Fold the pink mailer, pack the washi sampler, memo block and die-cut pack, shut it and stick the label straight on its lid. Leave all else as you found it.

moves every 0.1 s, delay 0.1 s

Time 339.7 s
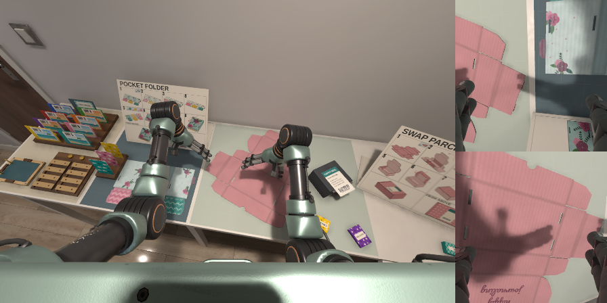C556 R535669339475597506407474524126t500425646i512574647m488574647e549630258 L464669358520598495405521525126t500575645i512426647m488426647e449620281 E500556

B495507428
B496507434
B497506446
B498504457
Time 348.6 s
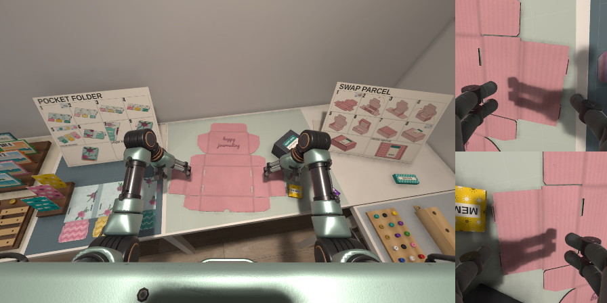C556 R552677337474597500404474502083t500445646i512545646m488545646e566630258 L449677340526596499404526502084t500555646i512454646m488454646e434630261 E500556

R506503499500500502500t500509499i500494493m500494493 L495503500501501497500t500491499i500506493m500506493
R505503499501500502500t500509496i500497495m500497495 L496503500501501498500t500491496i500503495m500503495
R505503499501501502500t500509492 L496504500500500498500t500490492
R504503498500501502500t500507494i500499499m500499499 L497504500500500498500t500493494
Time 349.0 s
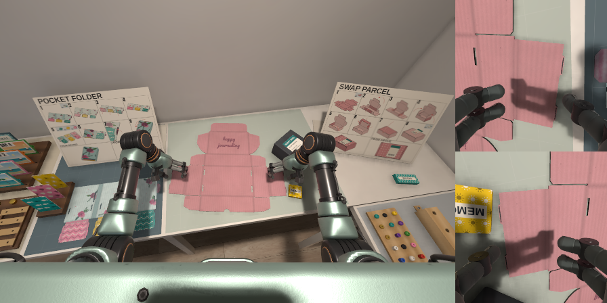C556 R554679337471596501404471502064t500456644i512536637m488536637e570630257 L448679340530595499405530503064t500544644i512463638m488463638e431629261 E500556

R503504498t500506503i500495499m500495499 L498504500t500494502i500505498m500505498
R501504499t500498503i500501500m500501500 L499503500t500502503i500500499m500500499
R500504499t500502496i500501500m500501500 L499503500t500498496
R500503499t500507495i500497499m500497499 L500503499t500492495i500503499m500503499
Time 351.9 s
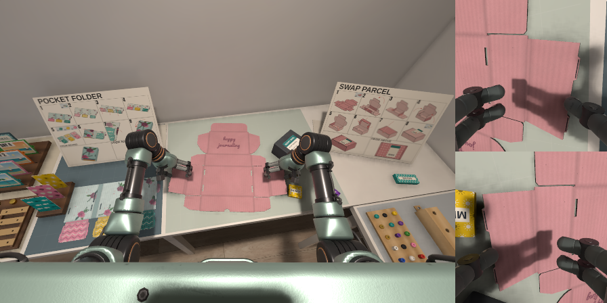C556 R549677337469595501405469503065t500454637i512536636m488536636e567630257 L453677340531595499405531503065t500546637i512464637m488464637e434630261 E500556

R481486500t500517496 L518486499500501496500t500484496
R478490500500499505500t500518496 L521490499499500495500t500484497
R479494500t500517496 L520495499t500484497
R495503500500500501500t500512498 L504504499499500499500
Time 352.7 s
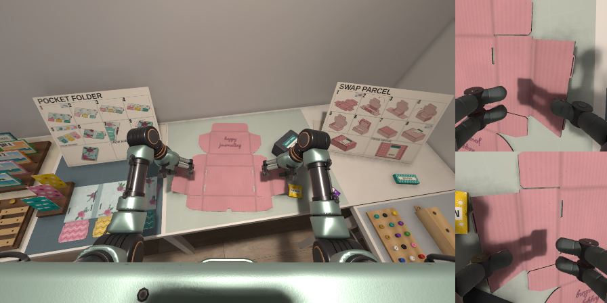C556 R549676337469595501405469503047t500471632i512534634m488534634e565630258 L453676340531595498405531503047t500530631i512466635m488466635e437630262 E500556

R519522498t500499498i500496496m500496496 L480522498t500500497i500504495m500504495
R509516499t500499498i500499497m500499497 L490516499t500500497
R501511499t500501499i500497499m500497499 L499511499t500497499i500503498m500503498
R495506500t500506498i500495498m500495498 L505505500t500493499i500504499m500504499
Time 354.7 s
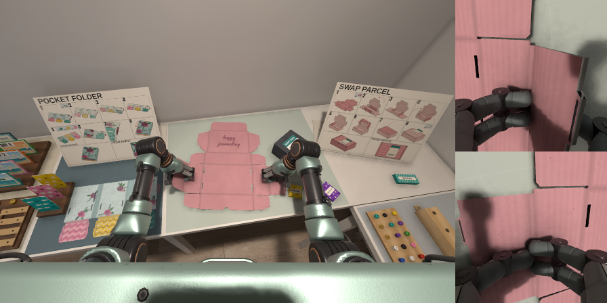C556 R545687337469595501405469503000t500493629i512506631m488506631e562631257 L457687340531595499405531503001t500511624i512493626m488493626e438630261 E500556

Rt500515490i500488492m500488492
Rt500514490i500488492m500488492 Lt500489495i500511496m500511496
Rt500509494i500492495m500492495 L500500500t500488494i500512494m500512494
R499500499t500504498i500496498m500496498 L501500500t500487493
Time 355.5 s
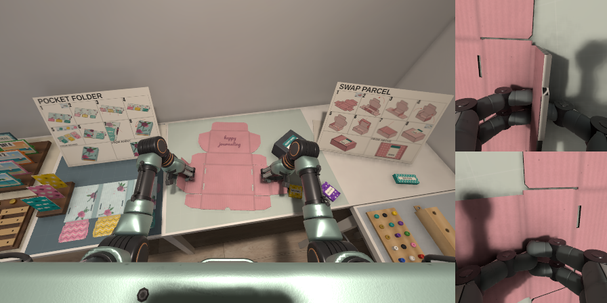C556 R544687337468595501405468503000t500497627i512504630m488504630e561631257 L459687340531595499405531503000t500510627i512495629m488495629e439630261 E500556

R495483499500500502500 L506483499500500498500
R493480500 L507481499500500498500
R490480500500500503500 L510480499500500498500
R487481500500500503500 L513480499500500497500i500512491m500512491
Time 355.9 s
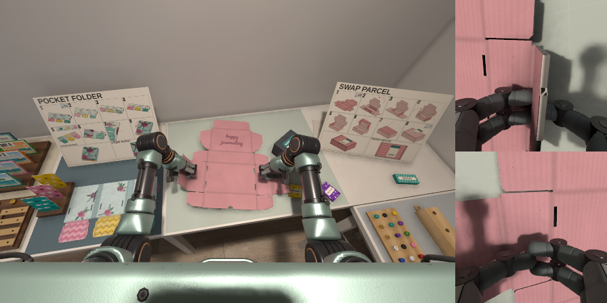C556 R541680338466594501406466503000t500496628i512505630m488505630e560631257 L461680340533594499406533503000t500510627i512495629m488495629e441630261 E500556

R484483500500500503500 L516483499500500497500
R481485499500500504500 L519485499500500496500
R483489499500500505500 L518489498500500495500
R491495499 L510494499
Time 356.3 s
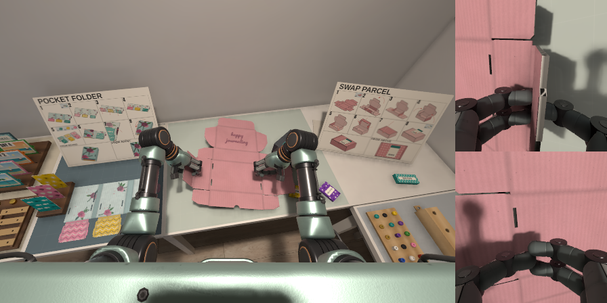C556 R534673338461592501408461503000t500496628i512505630m488505630e556630258 L468673340538592498408538503000t500510627i512495629m488495629e444630261 E500556

R503501499500500500500 L498501499500500500500
R516508499500500496500 L484508500500500504500
R524515499500500495500t500500501 L475515500501500506500
R524521499500500495500 L474521500501500505500
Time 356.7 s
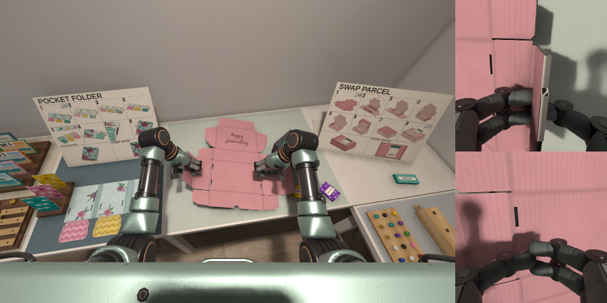C556 R537675338463593501407463503000t500496628i512505630m488505630e557630258 L466675340537593498407537503000t500510627i512495629m488495629e444630262 E500556

R518519499t500498501i500501500m500501500 L481519499500500504500t500493496i500507495m500507495
R510511498501500498500t500491502i500507501m500507501 L490511499t500499500i500501500m500501500
R505503499t500484502i500513501m500513501 L496503499t500501500i500499500m500499500
R502499499t500482502i500516500m500516500 L498499499t500503500i500497500m500497500
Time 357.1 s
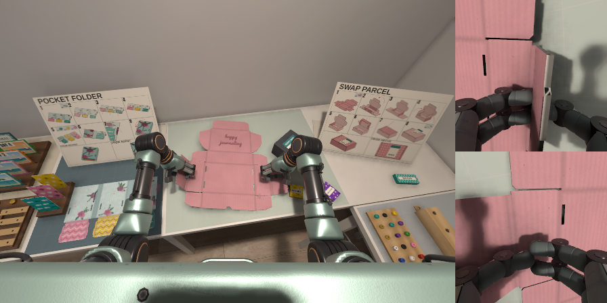C556 R543682337467594501406466503000t500492629i512508630m488508630e562631257 L459682340533594499406533503000t500511628i512494630m488494630e439630261 E500556

R504494499t500495500i500504500m500504500 L496494499t500500499i500499499m500499499
R508486499t500493500i500508500m500508500 L492486499t500501499i500498500m500498500
R514475499t500488499i500513500m500513500 L486475500t500509500i500488500m500488500
R518465498t500482505i500519506m500519506 L482465499t500520502i500480501m500478501
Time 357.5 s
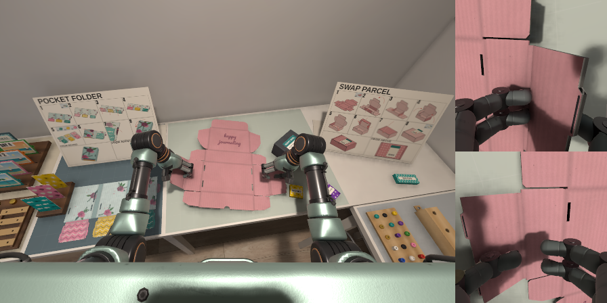C556 R546678337467594502406467503022t500480630i512519631m488519631e563631257 L457678340533595499406533503004t500513628i512492629m488492629e438630261 E500556

R516462492 L484461493t500524506i500472507m500473507
R508466479 L492466479t500520510i500479507
R497478464499500499500 L502479464500500501500t500510506
R489489454 L508489454t500502502
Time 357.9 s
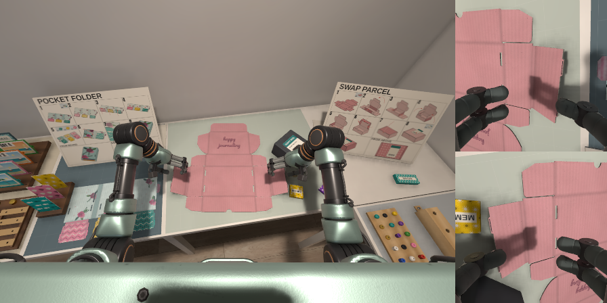C556 R550664331467594502406467503055t500464635i512536636m488536636e570630255 L452664334532595499405532503055t500538635i512466636m488466636e431630259 E500556

R485502455500500499500 L513502454500500501500
R482518463 L516517462
R482529476499499499500t500499500 L517529476
R485534491 L515535490
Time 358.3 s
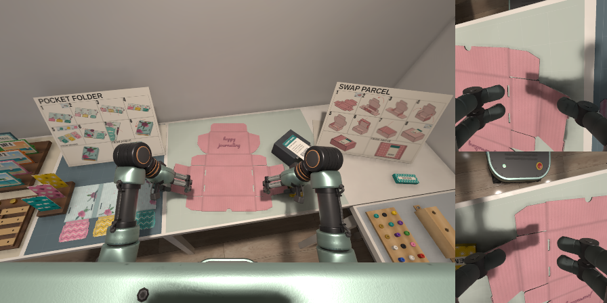C556 R544668316468595502405468503056t500463635i512536637m488536637e564633240 L457667319531595500405531503057t500537636i512463637m488464636e436633244 E500556

R488534499 L512534498
R490529501 L509529500
R494518500 L506518500
R497508499 L503508499
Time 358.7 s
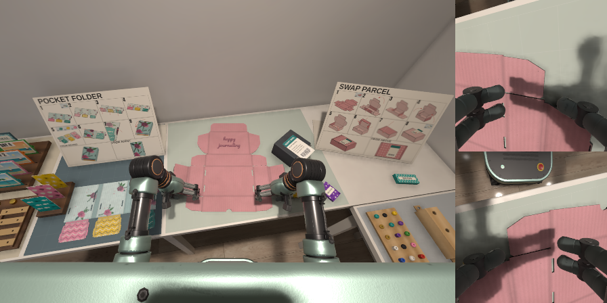C556 R539681315469595500405469503057t500463635i512536637m488536637e556633235 L462681317531595499405531503057t500537635i512463637m488464636e443633238 E500556

L501501499
hold
R500499499
R500500499 L501500499
R501502500 L504503498
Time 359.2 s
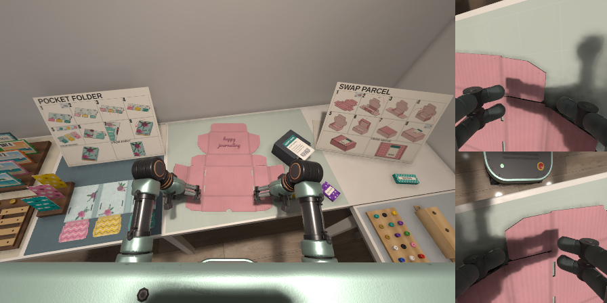C556 R539682315469595501405469502057t500463635i512536637m488536637e555633235 L462682317531595499405531503057t500537635i512463637m488464636e444633238 E500556

R501504501 L506505498500499500500
R501505501 L506505498
R501505501501499500500 L505505498500499501500
R502505501 L505505498500499500500
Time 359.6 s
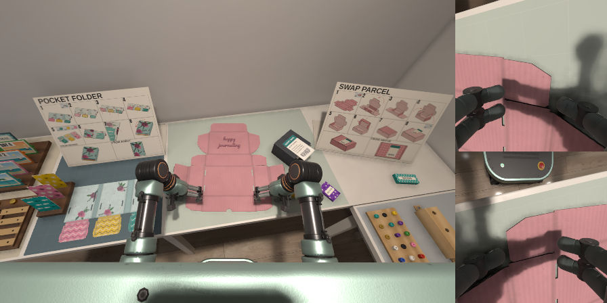C556 R539684315469595501405469502057t500463635i512536637m488536637e556633236 L464684317531595499405531502057t500537635i512463637m488464636e446633238 E500556

R499504500 L506504498500499500500
R495502500 L508501499500499500500
R490501500 L511501499
R489500500t500499501 L511501499t500501501
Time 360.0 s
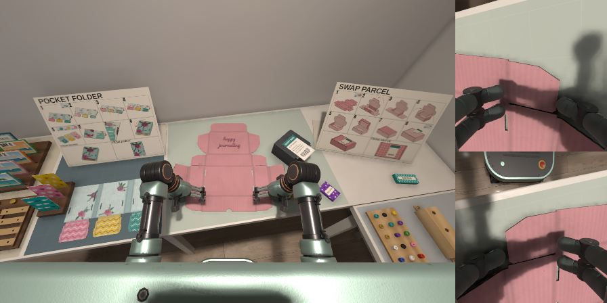C556 R538685316469595501405469501056t500463635i512536637m488536637e555633236 L467685317530595500405530501056t500537635i512463637m488464636e449633238 E500556

R490496499500500501500 L510496499500500499500
R492487499500499504500 L508488499500500496500
R492480499500499506500t500503501 L507481499500500494500
R492477499500500506500t500507500 L508476499500500494500t500494499
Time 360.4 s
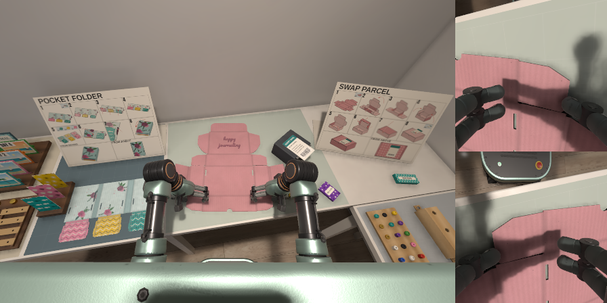C556 R535682316467595501405467501063t500456636i512536637m488536637e552633236 L470682316532595500405532501063t500543637i512463637m488464636e452633237 E500556

R490477498500500507500t500509499 L510476499500500493500t500491499
R487479498500500509500t500511498 L512479499500500491500t500489498
R484482499500500510500t500513498 L515482499500501490500t500488498
R481486499499500511500t500514498 L518486499500501489500t500487497
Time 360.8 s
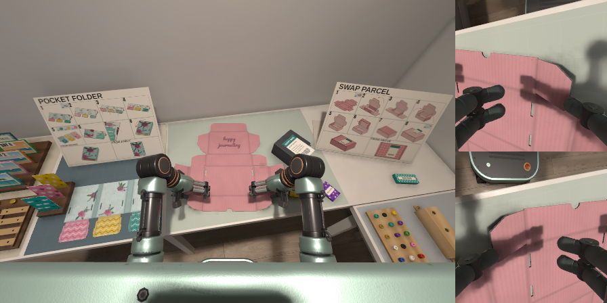C556 R532673316459591501409459501063t500456636i512536637m488536637e553633237 L473673317540592500408540500063t500544636i512463637m488464636e451633238 E500556

R479492499499500513500t500513498 L521491500500500487500t500487498
R478497499499500514500 L522497500499500486500
R480502499500500514500 L520501500499500486500t500498502
R483506499500500513500t500497503 L517506499500500488500t500503503
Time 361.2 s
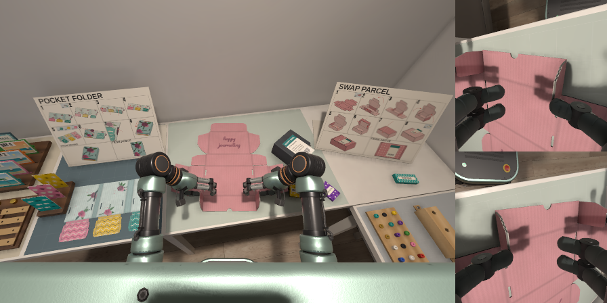C556 R524669317446584501416446501047t500472632i512536637m488536637e554633238 L481669317554584499416554500047t500527632i512463637m488464636e451633239 E500556

R484510499500500511500t500493504 L515510498500500489500t500507504
R485513498500500511500t500491503 L514513498500500489500t500509503
R487513498500500509500t500493501 L512513500500500491500t500507502
R492517498t500494500 L507517499t500506501
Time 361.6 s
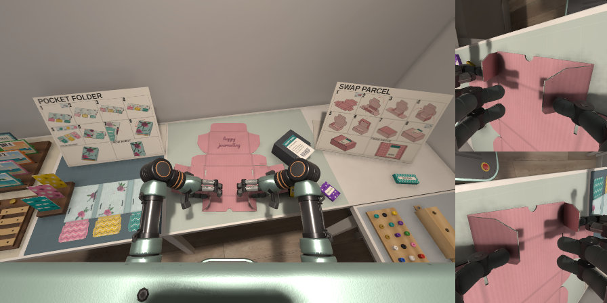C556 R518673316433575501425433501053t500467635i512536637m488536637e555633236 L487673316566575499425566500053t500533635i512463637m488464636e449633237 E500556

R496516499 L503516499
R500513499t500496501 L500513499t500504500
R505504500500500498500t500496501 L496505499501500502500
R513496499500500493500 L488495499501500506500
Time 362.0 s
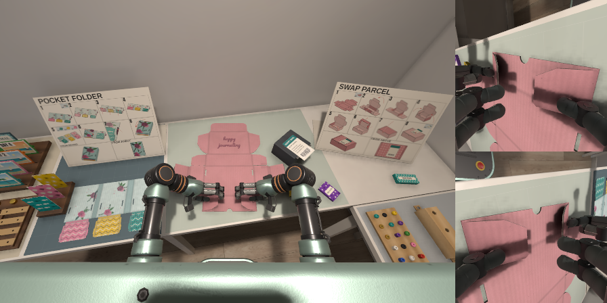C556 R517679316432573501427432501057t500462635i512536637m488536637e555633236 L489679316568574499426568500057t500538636i512463637m488464636e449633237 E500556

R519490499501500489500 L480490499500500511500
R523492499500500485500t500499500 L476492499500500515500
R520495499500500486500t500502500 L480495500500500514500t500499500
R511497500 L489497500500500508500t500498500
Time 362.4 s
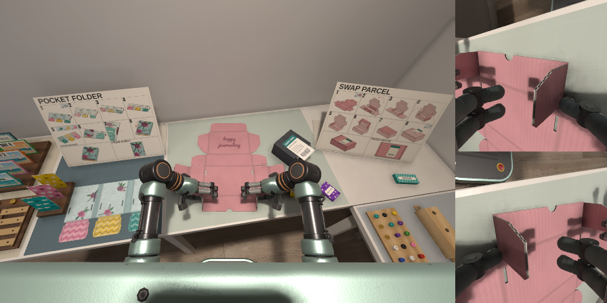C556 R525676316445584501416445501060t500460636i512536637m488536637e556633236 L480677316555584500416555501059t500540636i512463637m488464636e448633237 E500556

R503499499
hold
hold
hold
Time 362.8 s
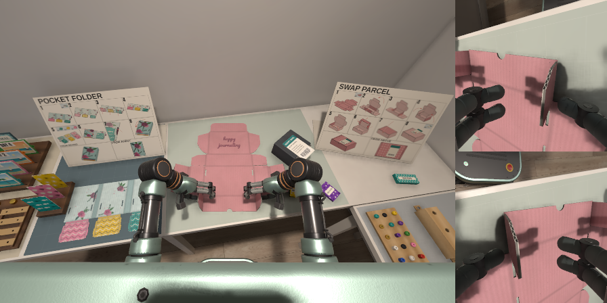C556 R527676316448585501415448501058t500462636i512536637m488536637e555633236 L478676316551586499414551500057t500538636i512463637m488464636e449633237 E500556

hold
L501500499
hold
hold
hold
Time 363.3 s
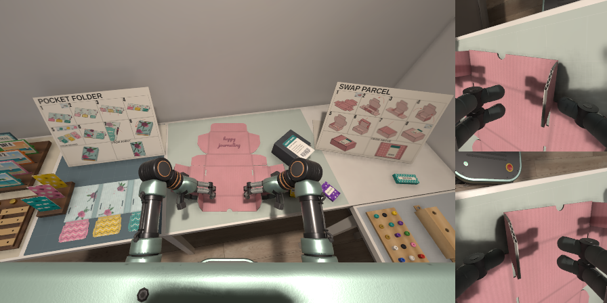C556 R527676316448585501415448501058t500462636i512536637m488536637e555633236 L479676316551586499414551500057t500538636i512463637m488464636e449633237 E500556

R503492510500500498500 L497492509500500501500
R509486520500500496500 L492485519500500503500
R521486528500500494500 L480485527500500506500
R531492528500499492500 L469491527500500508500
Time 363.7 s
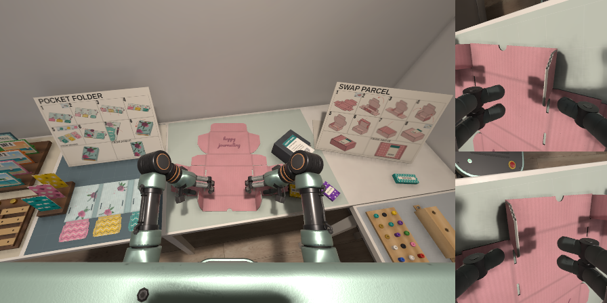C556 R529673322451587501413451501058t500462636i512536637m488536637e556633241 L476673322549587499413549501057t500538636i512463637m488464636e449633242 E500556

R538496526500500491500 L461496525500500509500
R542500523500500491500t500503497i500496494m500496494 L458501522500500509500t500498497i500504494m500504494
R543506521500500491500t500505494i500495494m500495494 L458507521500500509500t500495494i500505494m500505494
R538512519500500492500t500505494i500495495m500495495 L462512520501500508500i500505495m500505495
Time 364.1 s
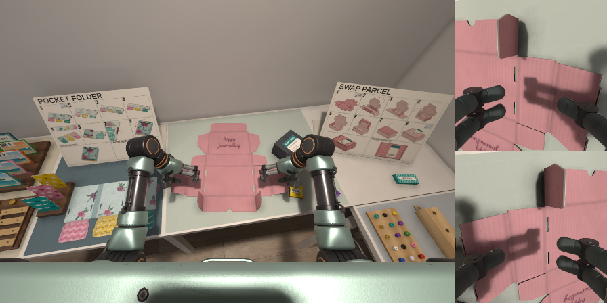C556 R546672332462593500407462501054t500463635i512534634m488534634e566632252 L460672332537593499407537501054t500537634i512466634m488466634e438632253 E500556

R529520515501500494500i500497498m500497498 L471520516501500505500i500503498m500503498
R519525511i500496499m500496499 L481525510500500503500i500504500m500504500
R509525506t500501500i500497500m500497500 L491525505t500499500m500503500
R502520503500500499500t500506500i500495500m500495500 L498519502t500494500i500505500m500505500
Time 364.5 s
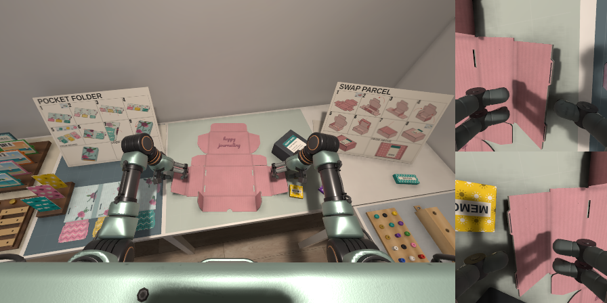C556 R557681338468595500405468500045t500467629i512529631m488529631e573629258 L449681338531595499405531501045t500533629i512470631m488471631e431630259 E500556

R496512500t500509500i500495500m500495500 L504512500t500491500i500505500m500505500
R493505499t500507500i500495500m500495500 L507506499t500493500i500505500m500505500
R492502499t500504500 L508502499t500496500
R492502499t500499500 L508501499t500501499i500502499
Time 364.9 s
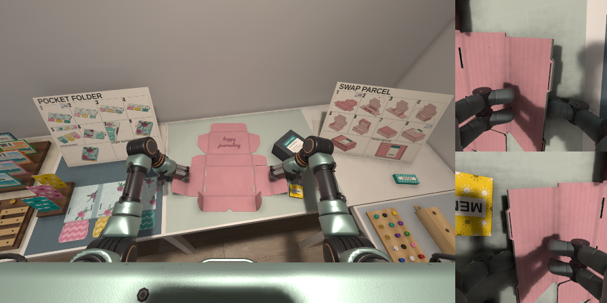C556 R556686339469595500405469500032t500475629i512524631m488524631e571629259 L451686339531595499405531501032t500525630i512476631m488476631e433630260 E500556

R491501499t500505497i500494498m500494498 L509501499t500495497i500506498m500506498
R490500499t500503500i500495500m500495500 L509500499t500497500i500505500m500505500
R490499499t500504500i500495500m500495500 L509500499m500505500
R491499499t500506501i500496501m500496501 L509499499t500494502i500504501m500504501
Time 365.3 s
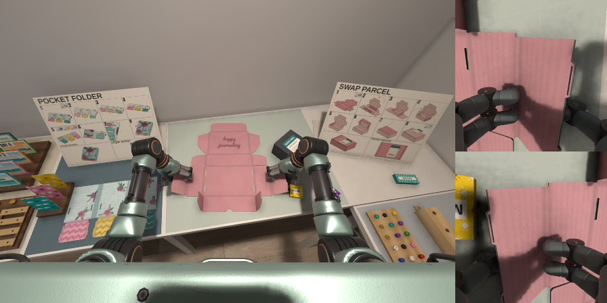C556 R552687339469595500405469500024t500478628i512519630m488519630e568630259 L454687339531595499405531501024t500522628i512480630m488481630e436630260 E500556

R493500499t500509501i500496501m500496501 L507500499t500491500i500505500m500504500
R495501499t500506500i500495500m500495500 L506500499t500491500i500505500m500505500
R495501499t500495500i500495500m500495500 L505500499t500504500i500505500m500505500
R495500499t500500498i500498498m500498498 L504500499t500507500i500505500m500505500
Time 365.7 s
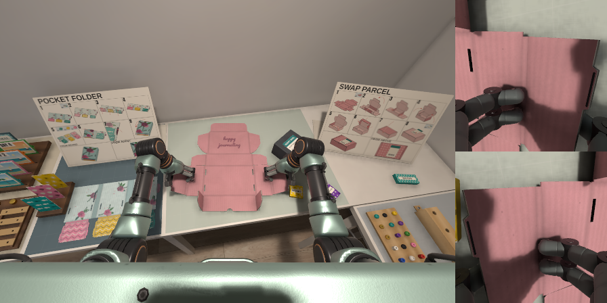C556 R549687339469595500405469500013t500485630i512515631m488515631e565630259 L457687339531595499405531501012t500514630i512485631m488485630e438630260 E500556

R496500499t500506496i500495497m500495497 L504500499i500505500m500505500
R497500499t500516491i500490494m500490494 L503500500i500505500m500505500
R497500499t500516491i500488494m500488494 L502500500i500505500m500505500
L502500499i500505500m500505500
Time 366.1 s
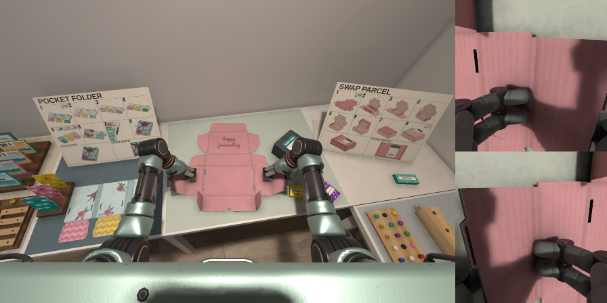C556 R547688339469595500405469500003t500490625i512509628m488509628e564630259 L459687339531595499405531501014t500522630i512491631m488491630e440630260 E500556

R499499499t500509497i500489495m500489495 L502500499t500495499i500501499m500501499
Lt500490497i500503498m500503498
Rt500509497i500488494m500488494 Lt500484493i500507495m500506495
Rt500511496i500488493m500488493 Lt500482490i500511493m500511493
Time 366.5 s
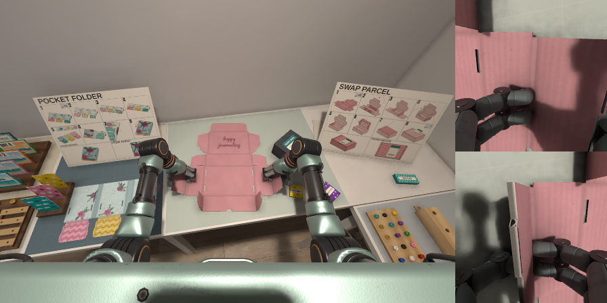C556 R547688339469595500405469500000t500492625i512508629m488508629e563630259 L459688339531595499405531501007t500518629i512494629m488494629e440630260 E500556

Ri500487492m500487492
Lt500487493i500512494m500512494
Lt500487494
hold
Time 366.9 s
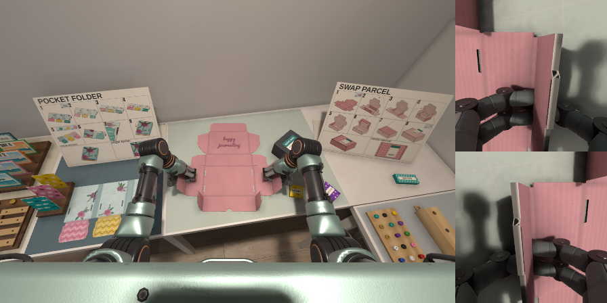C556 R547688339469595500405469500000t500492626i512508630m488508630e563630259 L459688339531595499405531501000t500512627i512497629m488496628e440630260 E500556

L500500499i500512492
hold
R498498499 L502498499
R494496499 L505496499501499500500
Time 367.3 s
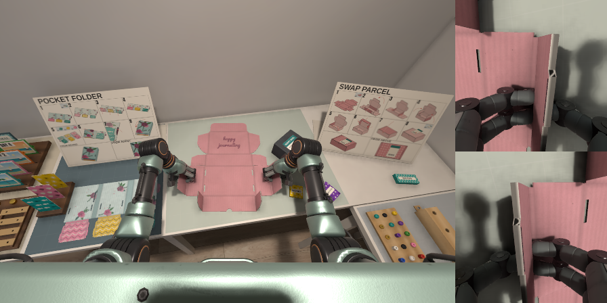C556 R547688339469595500405469500000t500492626i512507630m488507630e563630259 L459688339531595499405531501000t500512627i512497629m488497629e440630260 E500556

R492493499501500501500 L507492499501499499500
R492490499 L508490499
R492488499500500502500 L508488500500500498500
R491487499 L509487500500500498500
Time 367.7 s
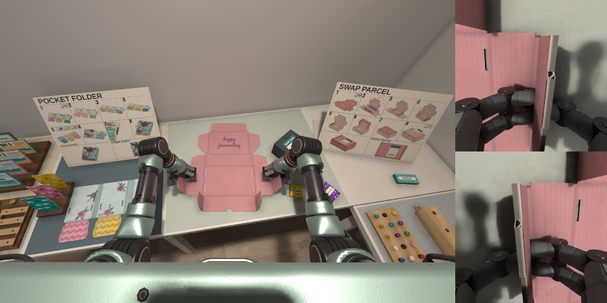C556 R546685339469595501405469500000t500490627i512506629m488506629e563630259 L460685339531595500405531500000t500513627i512498629m488497629e441631259 E500556

R489486499500500502500 L510485500500500497500
R488486499500500503500 L512485500
R489489499 L511488500500500498500
Lm500511491
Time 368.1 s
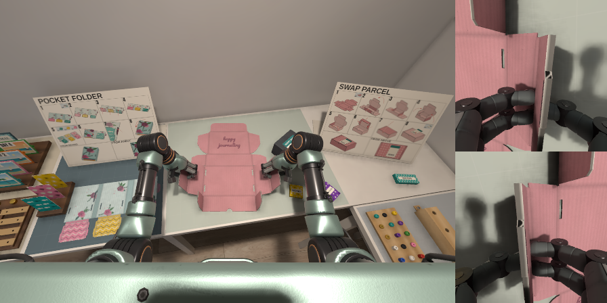C556 R543679339467594501406467500000t500490627i512506629m488506629e562630259 L463679339534594500406534500000t500513627i512498629m488497629e442630260 E500556

hold
hold
R492496499500500501500 L508496500500500499500
R488491499500500502500 L512491500501500498500
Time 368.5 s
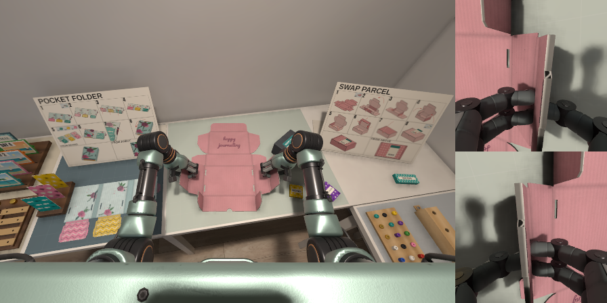C556 R543678339466594501406466501000t500490627i512506629m488506629e561630260 L463678339534594500406534500000t500513627i512498629m488497629e442630260 E500556

R484489499500500503500 L516489500501500497500
R484491499500500504500 L516491500500500496500
R483493499500500505500 L517493500500500495500
R485495499500500504500 L515495500500500496500
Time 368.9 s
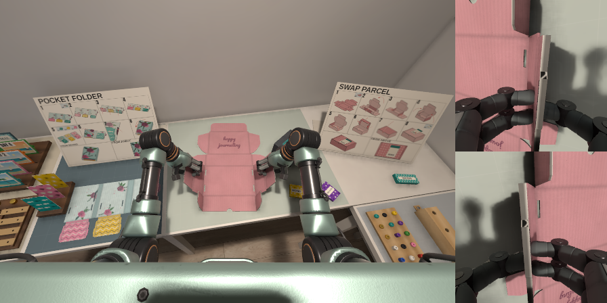C556 R537674339463593501407463501000t500490627i512506629m488506629e559630260 L469674339538593500407538500000t500512627i512497629m488497629e445630260 E500556

R489498499 L511498500
hold
L502501499500500499500
hold
